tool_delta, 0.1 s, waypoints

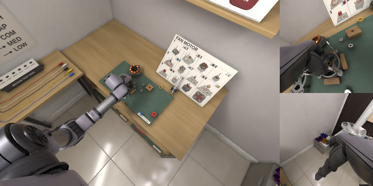R 430 587 -134, 12 94 32, 94 0 -35, 96, tips 15 -12 123, 26 105 124, 5 106 125, -16 106 122, -40 102 103. L -85 796 459, 0 100 1, -42 0 -91, 7, tips 15 -30 124, 21 -58 125, 5 -45 63, -12 -43 56, -28 -40 51. Base. Head 43 63. Camera 833, 0 89 45, 100 0 0

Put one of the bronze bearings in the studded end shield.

R500500499501500500500 L500500500500500500503t500503500i500497500m500500501r500500500l500500500 B500500500 E499500
